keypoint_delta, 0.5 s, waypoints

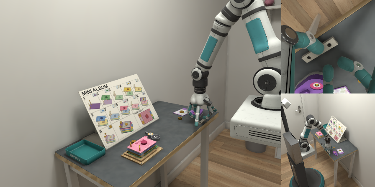R 291 507 1128, 1 100 0, -76 0 65, 31, tips 0 -23 133, 113 -37 129, 14 19 132, -14 19 132, -113 -37 129. Base. Camera 1339, -2 29 96, 100 7 0

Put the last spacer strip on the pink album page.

R501532500496500504502500497t500501499i500500499m500500500r500500499l500500500
